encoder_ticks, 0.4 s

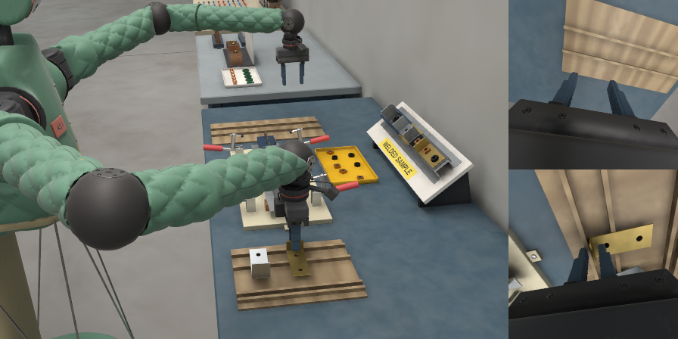R joints 101 60 -111 113 -90 77 53, 710 -340 40, 0 0 -100, -3 -100 0, 19. L joints 104 58 -103 85 97 -88 -64, 857 496 172, 1 0 -100, -100 0 -1, 52. Torso joints 622. Base. Camera 518 -1413 748, 9 90 -43, 99 -11 -4
3196,2735,784,3328,1024,2923,2651,19,3233,2709,870,3016,3154,1044,1319,52,622,0,0,2048

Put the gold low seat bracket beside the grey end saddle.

3196,2735,784,3328,1025,2924,2651,0,3233,2709,870,3016,3154,1044,1318,52,622,0,0,2048
